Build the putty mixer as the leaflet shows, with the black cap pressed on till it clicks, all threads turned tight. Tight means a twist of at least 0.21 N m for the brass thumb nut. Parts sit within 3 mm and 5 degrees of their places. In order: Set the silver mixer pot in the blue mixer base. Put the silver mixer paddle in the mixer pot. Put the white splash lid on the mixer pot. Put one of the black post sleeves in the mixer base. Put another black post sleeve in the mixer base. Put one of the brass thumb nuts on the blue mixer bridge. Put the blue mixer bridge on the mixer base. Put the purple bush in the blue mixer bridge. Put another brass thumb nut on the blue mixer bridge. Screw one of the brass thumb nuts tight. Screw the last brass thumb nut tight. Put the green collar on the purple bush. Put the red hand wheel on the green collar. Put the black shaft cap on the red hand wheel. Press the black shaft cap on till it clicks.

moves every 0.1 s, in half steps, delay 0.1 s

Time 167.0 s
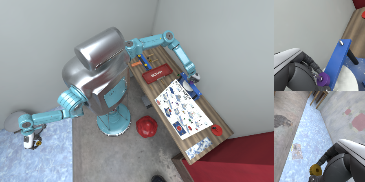C562 R342747274500600500478500403013t515527624i515565625m507545563e402728328 L639734403502600500400502503020t515477624i516430625m506455563e563656447

L500498500
L500488500
L500476500
L500472500t500501500m500500501
L500474500t500503500i499498500m500501505
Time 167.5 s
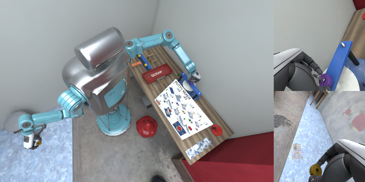C562 R342747274500600500478500403013t515527624i515565625m507545563e402728328 L639731403502600500400502503020t515477624i516430625m506455563e562656448

Lm500500506
Li499498500m500500506
L500500500m500500506
Li500499500m500501505
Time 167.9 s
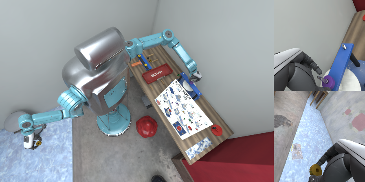C562 R342747274500600500478500403013t515527624i515565625m507545563e402728328 L639728403502600500400502503023t515480624i515428625m506456569e562655449

Lt500499500m500500504
Lt500494500i500504500m500500502
Lt500488500i500510500
hold
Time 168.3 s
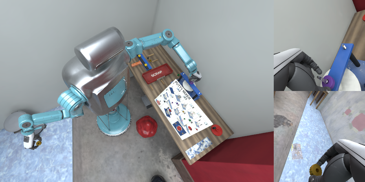C562 R342747274500600500478500403013t515527624i515565625m507545563e402728328 L639728403502600500400502503019t515477624i515429625m506456574e562655449

Lt500497500i500509500
Lt500497500i500503500
Li500503500
Lt500497499
